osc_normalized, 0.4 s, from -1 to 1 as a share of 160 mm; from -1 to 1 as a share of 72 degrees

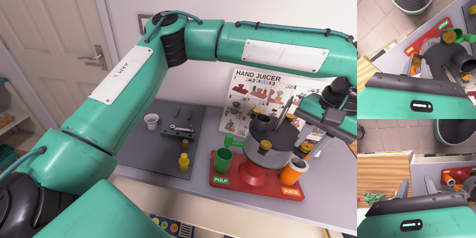R 545 -391 361, 0 0 -100, -50 87 0, 43. L 522 -54 255, 0 0 -100, 37 93 0, 25. Base. Head 36 40. Camera 124 47 565, 62 45 -64, 59 -81 0

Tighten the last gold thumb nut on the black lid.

[0.000, 0.000, 0.000, 0.000, 0.000, 0.000, 0.23, -0.001, 0.000, -0.002, 0.000, -0.006, -0.710, 0.72, 0.000, 0.000, 0.000, 0.000, 0.000]
